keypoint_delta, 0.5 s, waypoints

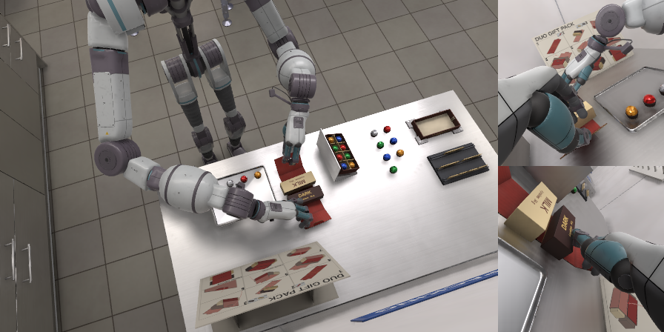R 67 1207 297, 23 93 -30, 97 -19 15, 0, tips 80 120 98, 33 100 129, 7 105 137. L 68 1137 540, -19 92 -33, -7 32 94, 19, tips 22 -39 153, 30 -78 154, 6 -78 154. Camera 1218, -5 91 40, 100 6 0

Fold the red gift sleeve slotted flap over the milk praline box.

R502512503492497490493499491t513486507i500501500m500500500 L499549560503486452505477465t499500500i500499501
